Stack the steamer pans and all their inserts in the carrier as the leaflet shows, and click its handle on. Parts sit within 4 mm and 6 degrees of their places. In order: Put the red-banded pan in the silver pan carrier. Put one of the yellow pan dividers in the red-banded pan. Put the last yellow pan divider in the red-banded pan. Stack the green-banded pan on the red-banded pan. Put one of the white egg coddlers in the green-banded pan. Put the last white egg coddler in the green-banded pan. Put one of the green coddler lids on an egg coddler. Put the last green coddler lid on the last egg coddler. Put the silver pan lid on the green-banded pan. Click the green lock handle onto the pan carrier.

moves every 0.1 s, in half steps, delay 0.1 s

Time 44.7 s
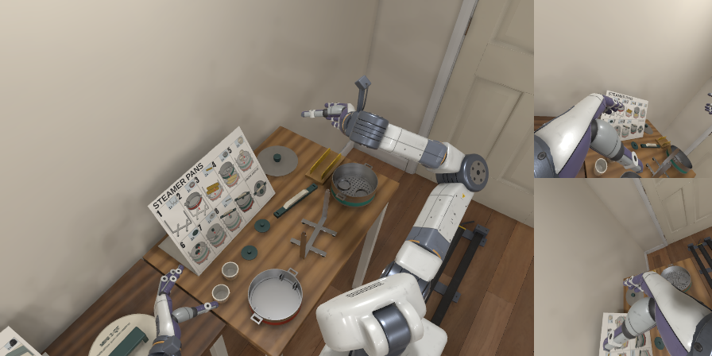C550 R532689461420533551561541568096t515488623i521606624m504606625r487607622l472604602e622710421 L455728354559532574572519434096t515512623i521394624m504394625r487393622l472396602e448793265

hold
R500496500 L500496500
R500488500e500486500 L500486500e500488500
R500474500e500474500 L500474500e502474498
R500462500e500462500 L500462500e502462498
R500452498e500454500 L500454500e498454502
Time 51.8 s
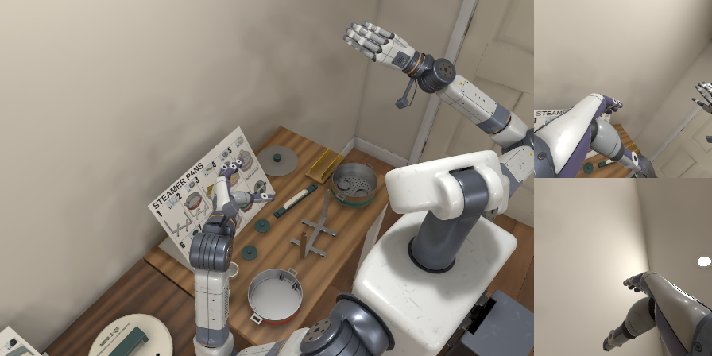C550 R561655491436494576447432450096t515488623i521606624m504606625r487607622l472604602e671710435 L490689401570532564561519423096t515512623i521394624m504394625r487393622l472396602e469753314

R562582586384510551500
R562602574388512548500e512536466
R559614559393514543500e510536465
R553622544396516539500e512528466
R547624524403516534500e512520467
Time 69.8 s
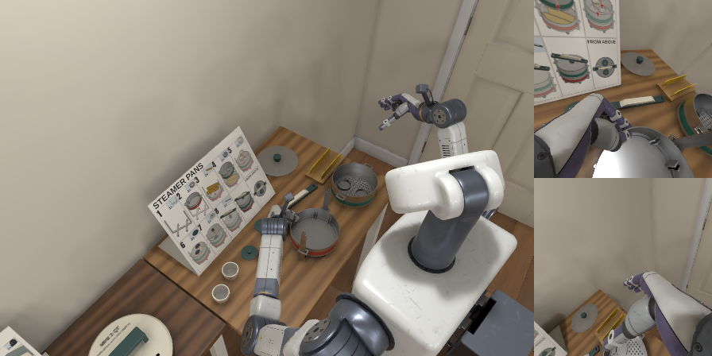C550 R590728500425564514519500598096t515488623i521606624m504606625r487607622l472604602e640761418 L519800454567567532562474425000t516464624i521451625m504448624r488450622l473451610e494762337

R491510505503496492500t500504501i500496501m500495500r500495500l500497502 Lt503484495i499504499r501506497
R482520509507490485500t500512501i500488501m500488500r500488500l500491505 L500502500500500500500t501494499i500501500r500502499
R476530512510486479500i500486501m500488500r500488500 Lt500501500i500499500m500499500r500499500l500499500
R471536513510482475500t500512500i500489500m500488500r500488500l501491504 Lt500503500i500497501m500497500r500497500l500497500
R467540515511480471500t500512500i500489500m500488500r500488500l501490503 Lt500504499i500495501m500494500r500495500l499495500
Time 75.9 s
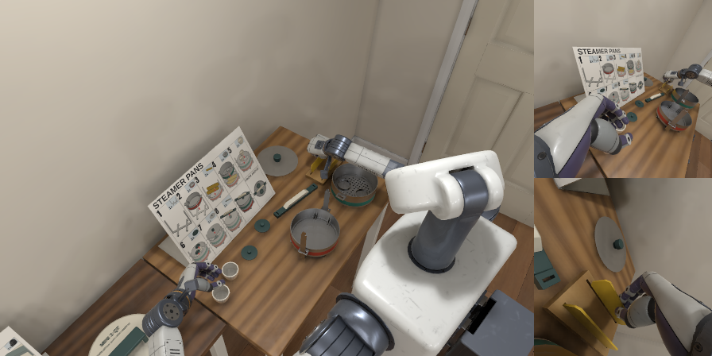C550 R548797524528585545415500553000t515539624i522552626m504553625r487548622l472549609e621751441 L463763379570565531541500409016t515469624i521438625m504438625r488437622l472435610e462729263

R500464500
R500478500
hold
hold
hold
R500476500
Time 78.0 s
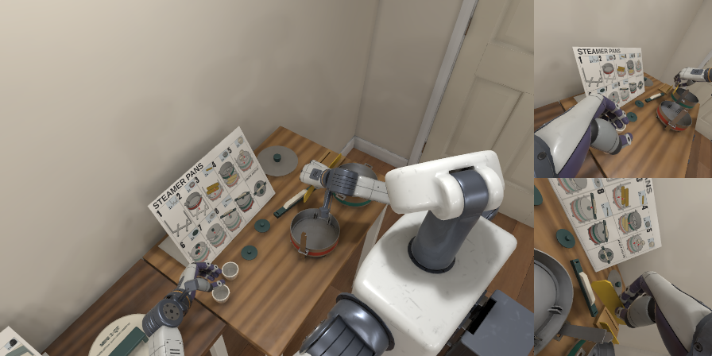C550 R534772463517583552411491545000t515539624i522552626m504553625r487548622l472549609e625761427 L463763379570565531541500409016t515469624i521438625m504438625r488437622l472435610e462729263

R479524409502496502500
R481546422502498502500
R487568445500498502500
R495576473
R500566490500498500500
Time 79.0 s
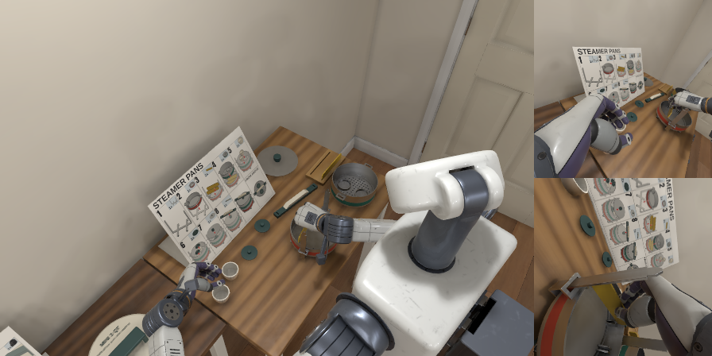C550 R529792443514583554410488541000t515539624i522552626m504553625r487547622l472549609e626767414 L463763379570565531541500409016t515469624i521438625m504438625r488437622l472435610e462729263

R500500502498498500500
R500502502
R500504500498498500500
R500508500
R500508500
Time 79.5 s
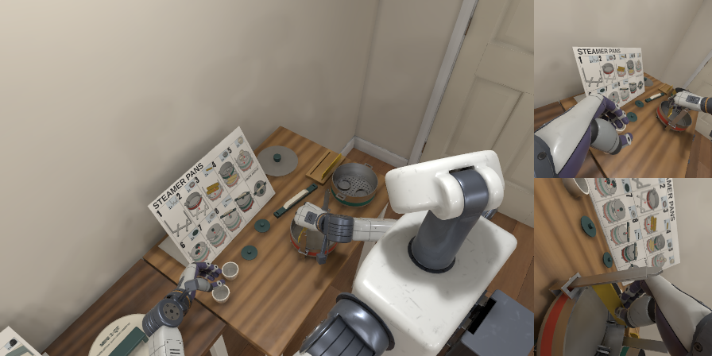C550 R529793443513584553409489540000t515539624i522552626m504553625r487547622l472549609e626767415 L463763379570565531541500409016t515469624i521438625m504438625r488437622l472435610e462729263

R500508500
R500508500
hold
hold
R502504500
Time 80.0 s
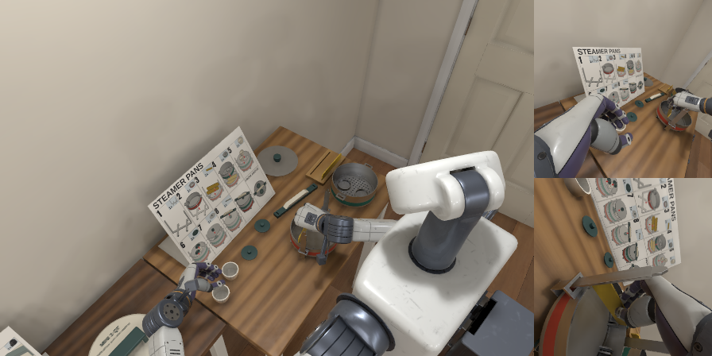C550 R529793443513584553409489540000t515539624i522552626m504553625r487547622l472549609e626767414 L463763378570565531541500409016t515469624i521438625m504438625r488437622l472435610e462729263

R502500500
R502498500500500500500
R502496500
R500496500500500502500
R500498500
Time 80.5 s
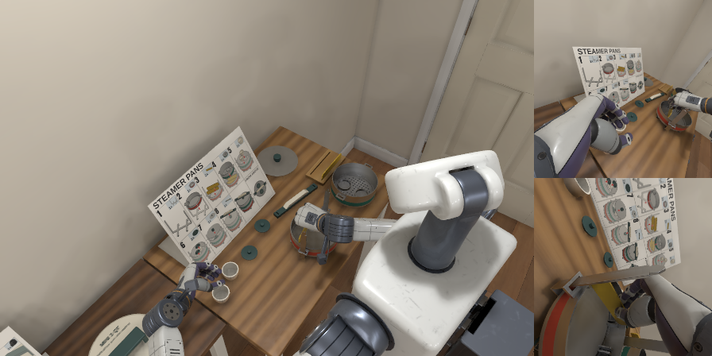C550 R529793443513584553409489540000t515539624i522552626m504553625r487547622l472549609e627767414 L463763379570565531541500409016t515469624i521438625m504438625r488437622l472435610e462729263

R500504500
R500506500
R500508500
R500508500500500498500t503510496i498491496m501496498r501498499
R500508500
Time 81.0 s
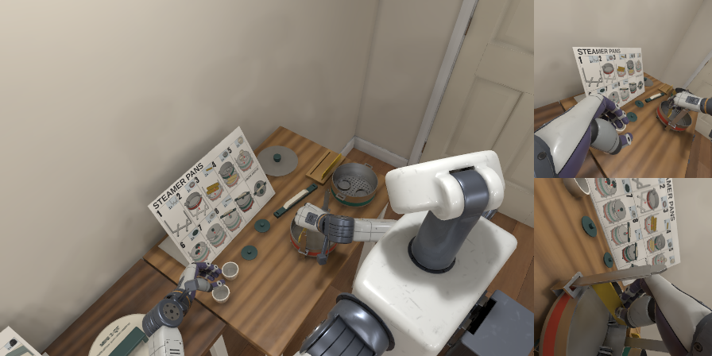C550 R529793443512584553409488540000t515539624i522552626m504553625r487547622l472549609e627767414 L463763378570565531541500409016t515469624i521438625m504438625r488437622l472435610e462729263

hold
Ri500493497m500498499r500499500
hold
hold
R500504500498500498500e499498508
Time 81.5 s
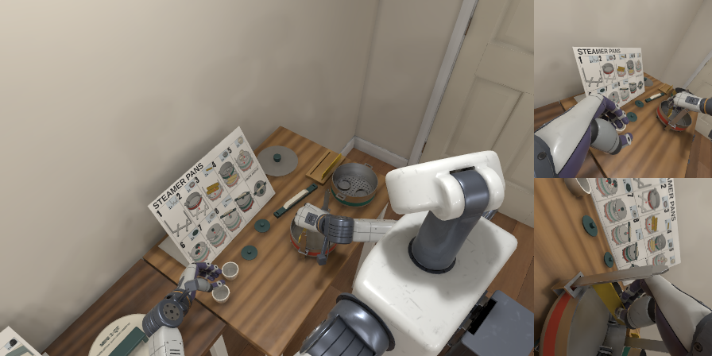C550 R529794443513584553409488540000t515538624i521551625m504552624r488547622l472549609e627767414 L463763378570565531541500409016t515469624i521438625m504438625r488437622l472435610e462729263

R498500500497500495500
R498498502497500495500
R498496502497500495500
hold
hold
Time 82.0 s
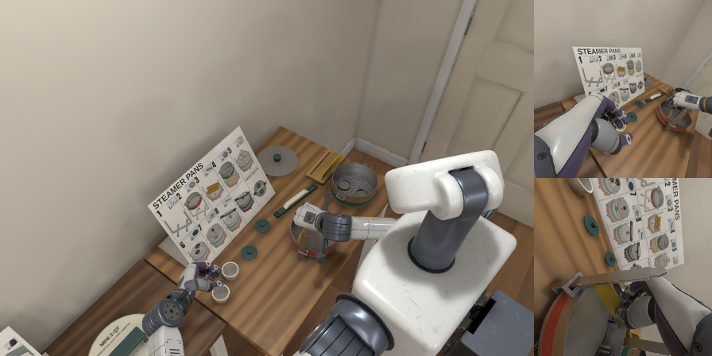C550 R529793443516584552409493540000t516538624i522552626m504552624r488547622l472549609e625767416 L463763379570565531541500409016t515469624i521438625m504438625r488437622l472435610e462729263

R500504500
R500506500
R500508500
R500506500502500502500
hold
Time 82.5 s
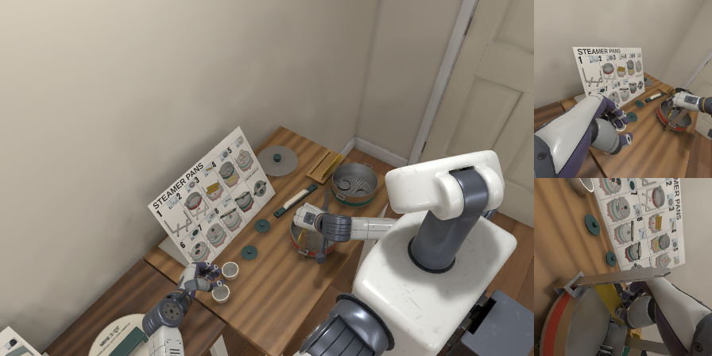C550 R529794443516584552409492540000t516538624i522552626m504552624r488546622l472549609e625767416 L463763379570565531541500409016t515469624i521438625m504438625r488437622l472435610e462729263

hold
R500502500
hold
hold
hold
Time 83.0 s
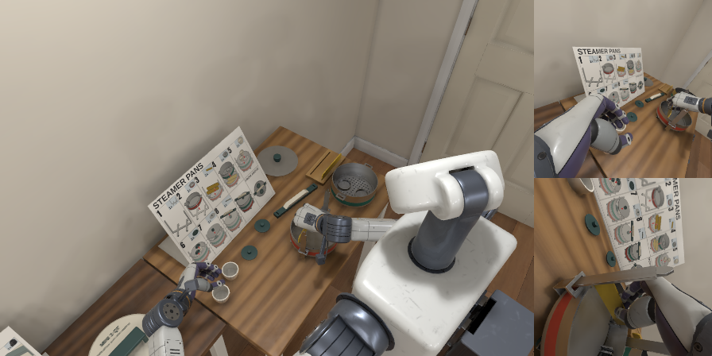C550 R529795443515584552409491540000t516538624i522552626m504552625r488546621l472549609e626767415 L463763379570565531541500409016t515469624i521438625m504438625r488437622l472435610e462729263

R502498500
R504496503502500502500
hold
R500500502
R500504502
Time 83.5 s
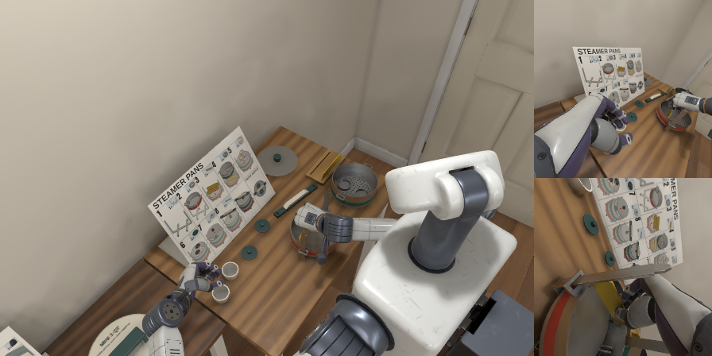C550 R529794443514584553409490540000t516538624i522552626m504552625r488546621l472549609e627767415 L463763379570565531541500409016t515469624i521438625m504438625r488437622l472435610e462729263

R500506500
R499504496505500497500
R497500493509500495500
Rt501510497m500496498
hold
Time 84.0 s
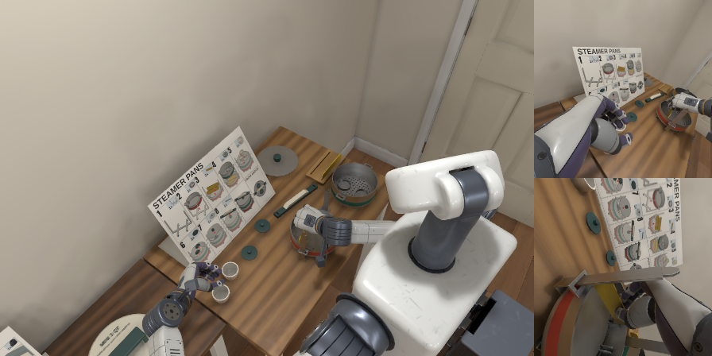C550 R529795443516581556409490540000t516538624i522552626m504552624r488546621l472549609e625768414 L463763379570565531541500409016t515469624i521438625m504438625r488437622l472435610e462729263

hold
R500510500502500498500
R500520500
R500524500500500498500
R500522502
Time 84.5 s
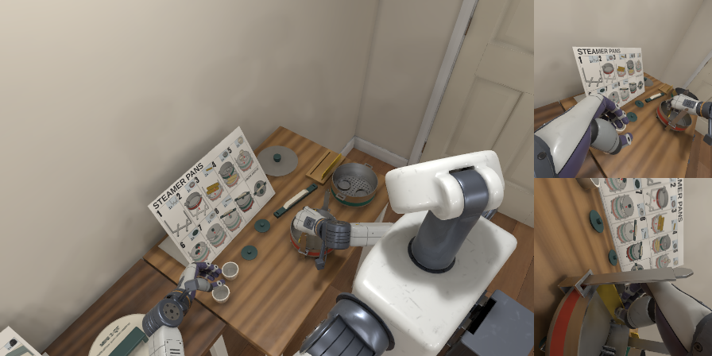C550 R529797443517581557409491540000t516538624i522552626m504552624r488546621l472549609e625768414 L463763379570565531541500409016t515469624i521438625m504438625r488437622l472435610e462729263

R500518500
R500512500
R500506500
hold
hold
Rt501505499i499496499m500498499
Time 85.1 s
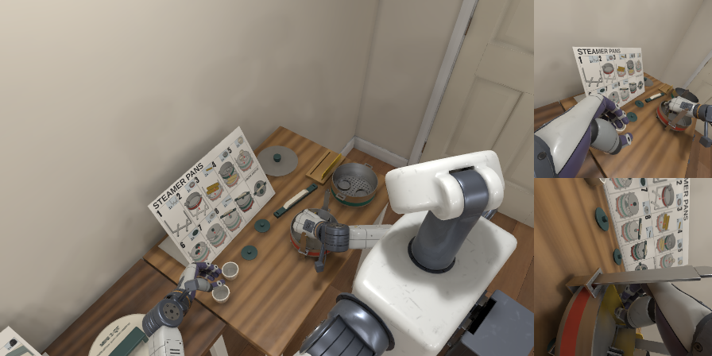C550 R529801443517581557409491540000t516538624i522552626m504552624r488546621l472549609e626768413 L463763379570565531541500409016t515469624i521438625m504438625r488437622l472435610e462729263

Rt501500500i500499500m500499500
Rt500498500i500502500m500502500r500502500l500502500
Rt500496500i500505500m500504500r500505500l499504500
Rt500494500i500510499m500509500r500515502l499511500
Rr500511500l500512500
Rt500498500i500505500r500509500l501508500
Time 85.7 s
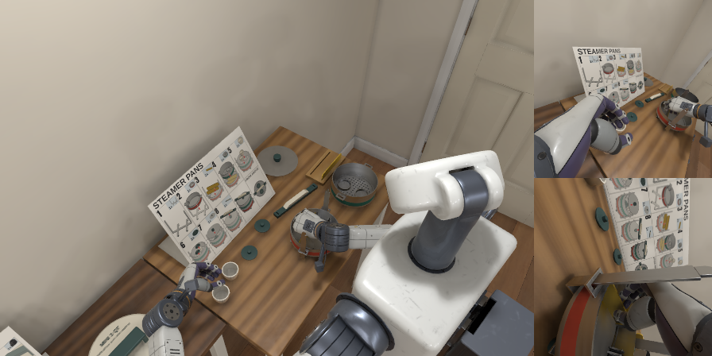C550 R529801443517581557409491540014t515532624i522561625m503560625r488558622l471559609e626768413 L463763379570565531541500409016t515469624i521438625m504438625r488437622l472435610e462729263

Rr500504499l501505500
Rr500503500
hold
hold
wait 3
R500490500
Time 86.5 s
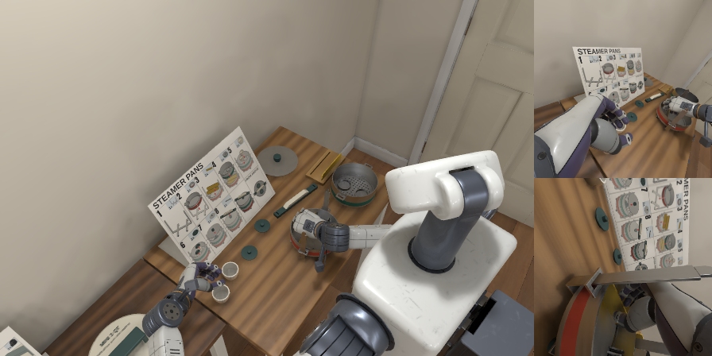C550 R529801443517581557409491540015t515532624i522562626m503562625r488562622l472564609e626768413 L463763379570565531541500409016t515469624i521438625m504438625r488437622l472435610e462729263

R500470500
R500444500
R500420500e486494522
R500406500
R500398500
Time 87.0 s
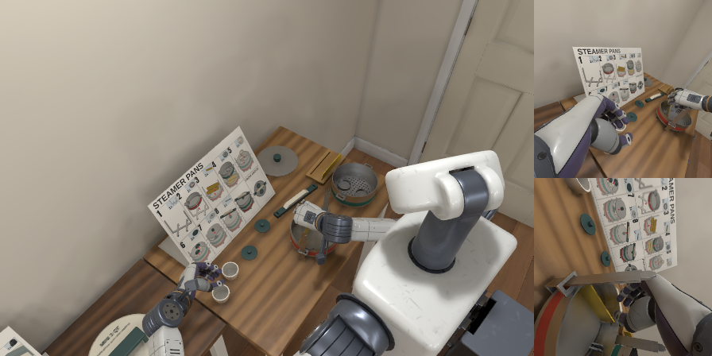C550 R529787443517581557409491540015t515532624i522562626m503562625r488562622l472564609e624767415 L463763379570565531541500409016t515469624i521438625m504438625r488437622l472435610e462729263

R501394504
R506396515496500501500
R514416537487500504500
R527442568479502506500
R535478589474502510500
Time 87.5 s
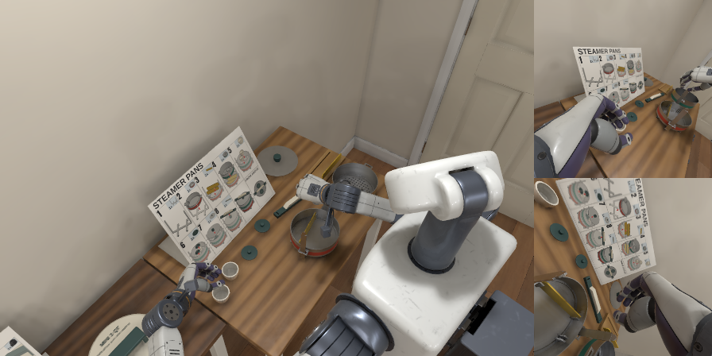C550 R531762448515584551409492540015t515532624i522562626m503562625r488562622l472564609e616765423 L463763378570564531541500409016t515469624i521438625m504438625r488437622l472435610e462729263

R540512598472502511500
R542530598469502513500
R541536594469500513500
R539540594472500511500
R538542596472502511500
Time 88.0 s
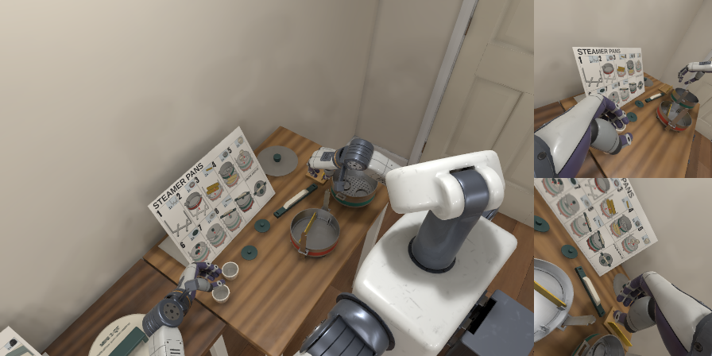C550 R542768476505597523410495543015t515532624i522562626m503562625r488562622l472564609e631758429 L463763379570565531541500409016t515469624i521438625m504438625r488437622l472435610e462729263

R538542596469502513500
R538540596471502513500
R538540596472502511500
R538540596472502511500
R537540594472502511500
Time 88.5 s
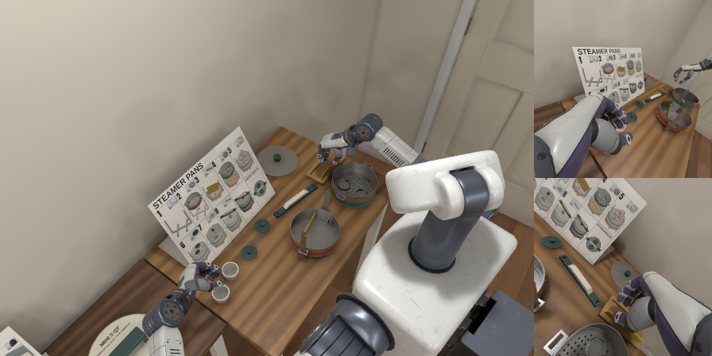C550 R551778498496600498411497546015t515532624i522562626m503562625r488562622l472564609e633753434 L463763379570565531541500409016t515469624i521438625m504438625r488437622l472435610e462729263

R537540592472502511500
R533536579476500508500
R524528559483500507500
R516518535489502504500
R507508515
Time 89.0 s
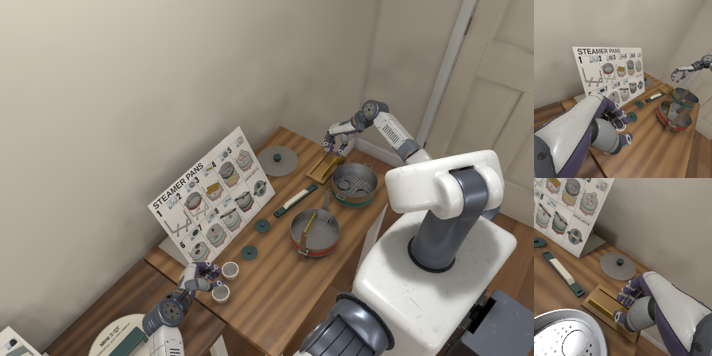C550 R559787518487596475412500547015t515532624i522562626m503562625r488562622l472564609e621745447 L463763379570565531541500409016t515469624i521438625m504438625r488437622l472435610e462729263

hold
hold
hold
R498516498t500498500i499502500m501503501r500503500l500503500
R499532496
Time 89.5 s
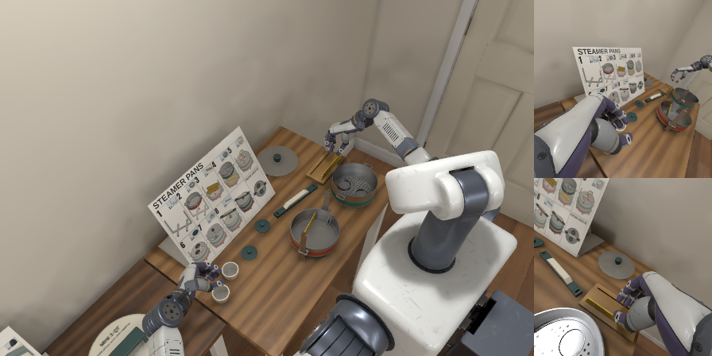C550 R559788519487596476412500547016t515531624i521563626m504562625r488563622l472565609e620745447 L463763379570565531541500409016t515469624i521438625m504438625r488437622l472435610e462729263

R497544493m500502500
R497546493
R497546495
R499542496
R499534496
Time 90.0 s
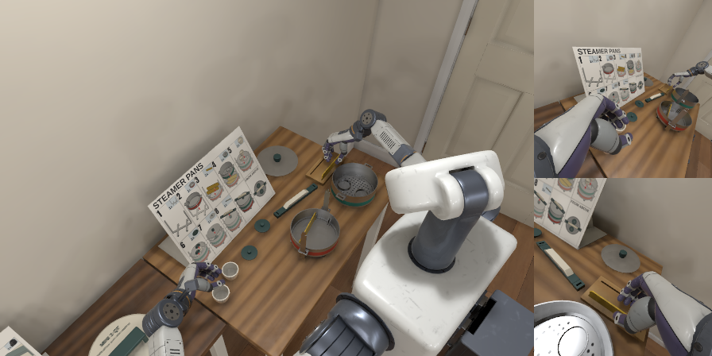C550 R559799517487596475412500547019t515530624i521564626m504564625r488565622l472567609e618747445 L463763379570565531541500409016t515469624i521438625m504438625r488437622l472435610e462729263

R498524498
R498512498
hold
R500500500
hold
Rt500505500i500494500m500496500r500495500l500496500
hold
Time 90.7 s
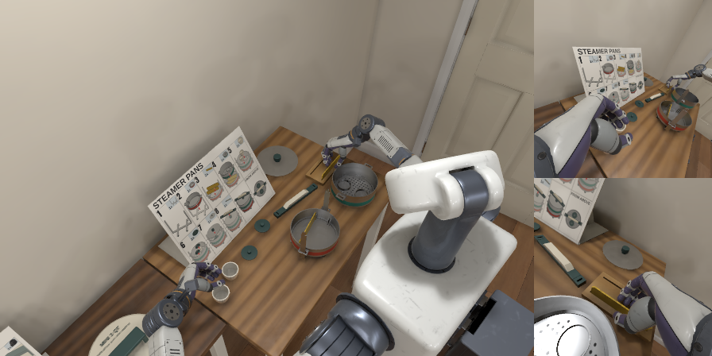C550 R558803517487596476412500547019t515530624i521564626m504564625r488565622l472567609e617748444 L463763379570565531541500409016t515469624i521438625m504438625r488437622l472435610e462729263

Rt500505500i500494500m500495500r500495500l500496500
Rt500504500i500494500m500495500r500495500l500496500
Rt500504500i500494500m500495500r500495500l500496500
Rt500504500i500493499m500495500r500495500l500496500
Rt499504500m500495500r500495500l500496500
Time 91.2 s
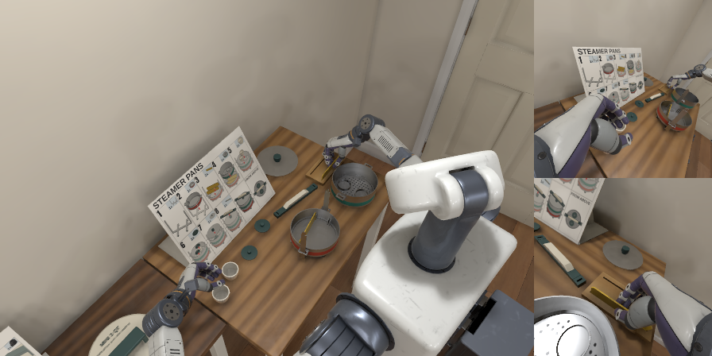C550 R558803517487596476412500547004t516537624i521555626m504557625r488557622l472560609e617748444 L463763379570565531541500409016t515469624i521438625m504438625r488437622l472435610e462729263

Rt499500500i500499499m500495500r500496500l500496500
Rt500505499i500497499m500500499r500494500l500492500
Rt501509497i500494498m500501499
R500498500t501513496i500492498m500500499
R500488500i499492497r500498499
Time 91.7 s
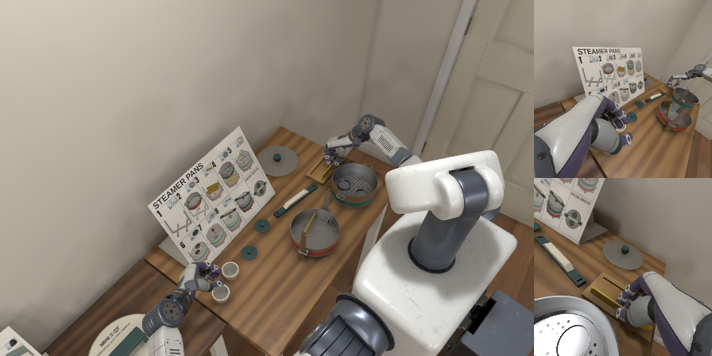C550 R558803517487596476412500547000t516538625i521553626m504553624r487549622l472550609e617748444 L463763379570565531541500409016t515469624i521438625m504438625r488437622l472435610e462729263

R500474500t501512496i499490497m500498500r500497499l501499500
R500462500
R502456500
R502456500
R500464500
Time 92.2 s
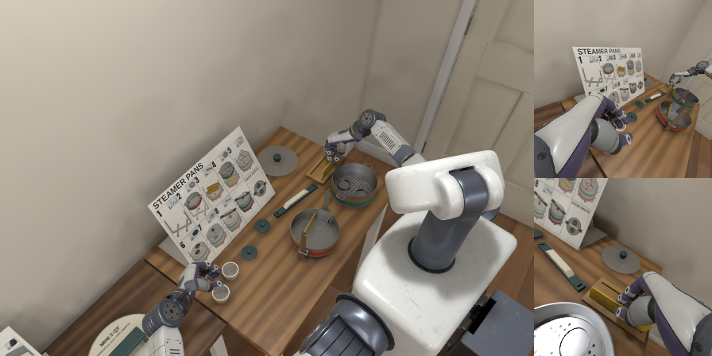C550 R558796517487596476412500547000t516539625i521553626m504552625r487548622l473549609e619747445 L463763379570565531541500409016t515469624i521438625m504438625r488437622l472435610e462729263

R500480500
R500492500
hold
hold
R500474500
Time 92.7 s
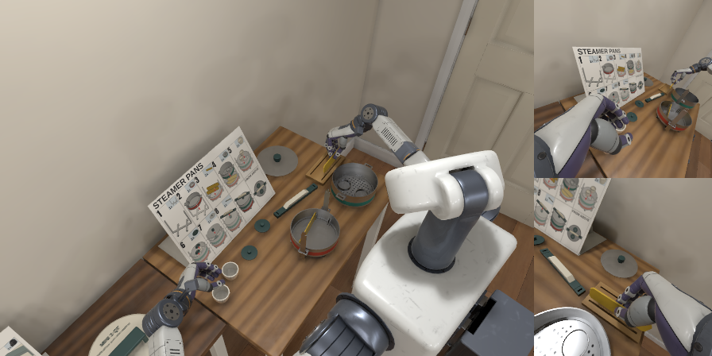C550 R558791517487596476412500547000t516539625i521553626m504552625r487548622l473549609e620746445 L463763379570565531541500409016t515469624i521438625m504438625r488437622l472435610e462729263

R500446498i499491496r501497498
R498420487
R493410470500498500500
R489416447500496502500
R482430426500496502500
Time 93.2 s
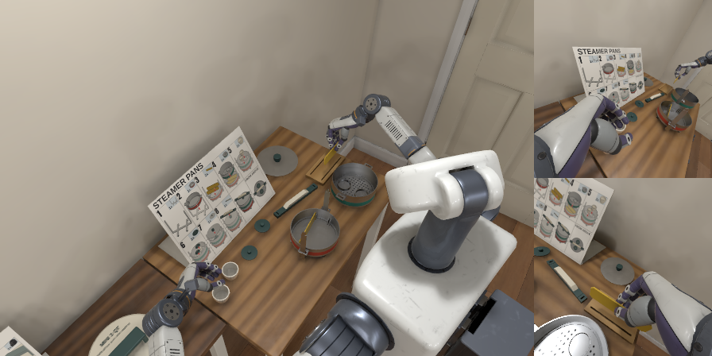C550 R557773512487596476412500547000t516539625i522553626m504552625r487548622l473549609e627745445 L463763379570565531541500409016t515469624i521438625m504438625r488437622l472435610e462729263

R479448411500496502500t500512496r500499499
R478458403499494504500
R476466401499494504500
R477468399499494504500
R477470399497494504500e511522469
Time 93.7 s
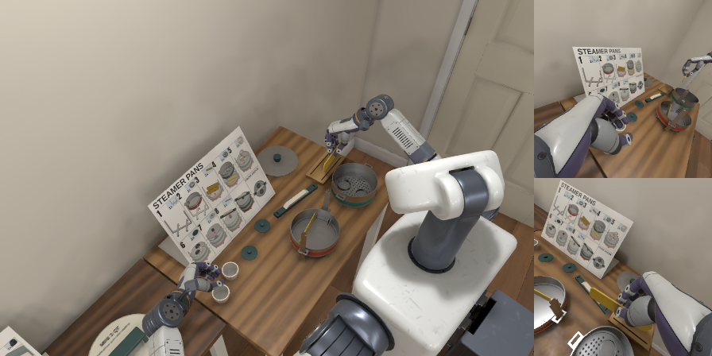C550 R552760487486596477410497543000t516539625i522553626m504552625r487549621l473549609e635749437 L463763379570565531541500409016t515469624i521438625m504438625r488437622l472435610e462729263

R477470399497494504500e505522472
R476470401499494504500
R477468399
R477470399500496502500 L500500500
R476478401499494504500
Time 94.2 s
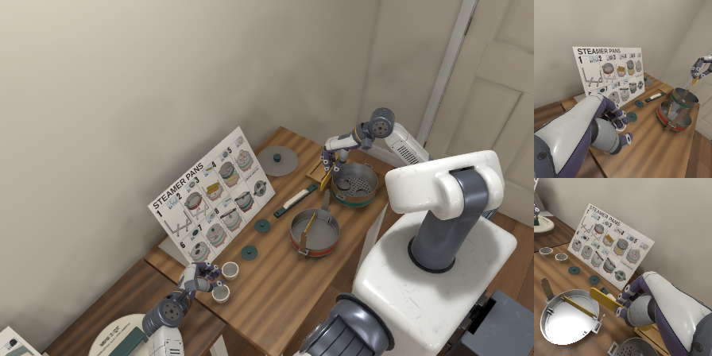C550 R546752460484596476408494539000t516539625i522553626m504552625r487549621l473549609e636754431 L463763379570565531541500409016t515469624i521438625m504438625r488437622l472435610e462729263

R476504405499494504500
R479534411500494502500e500532453
R486566437e512534439
R492592466e524530431
R496606487e528522432
